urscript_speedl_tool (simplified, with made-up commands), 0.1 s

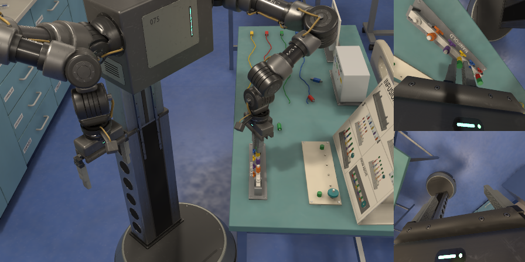R -269 796 874, 0 100 0, -71 0 -71, 110. L 144 1050 1236, 0 100 0, -45 0 89, 14. Camera 1138, -4 62 79, 100 6 0

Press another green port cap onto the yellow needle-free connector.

right: speedl(in_tool([0.000, 0.000, 0.000, 0.00, 0.00, 0.00]), a=5)
right: rq_move(0)
left: speedl(in_tool([-0.001, -0.002, 0.024, 0.00, 0.00, 0.00]), a=5)
left: rq_move(255)
